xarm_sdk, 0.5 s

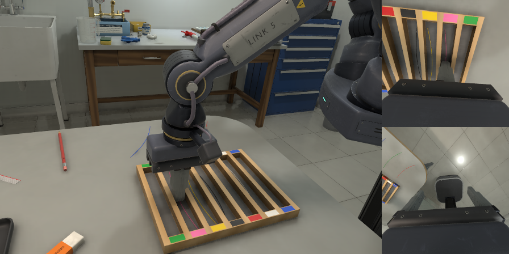R 444 31 1077, 0 0 -100, 0 -100 0, 110. L 459 559 817, 0 0 -100, 76 65 0, 0. Camera 336 927 1162, 25 -85 -47, -94 -32 8
right.set_servo_cartesian([444.2, 31.4, 1077.2, 179.9, 0.1, 0.0])
right.set_gripper_position(850)
left.set_servo_cartesian([458.7, 559.4, 817.1, 179.9, -0.1, 130.4])
left.set_gripper_position(0)

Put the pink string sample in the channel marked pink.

right.set_servo_cartesian([444.3, 31.3, 1077.1, 180.0, 0.1, 0.0])
left.set_servo_cartesian([458.7, 559.9, 817.9, 179.9, -0.1, 130.4])
left.set_gripper_position(54)
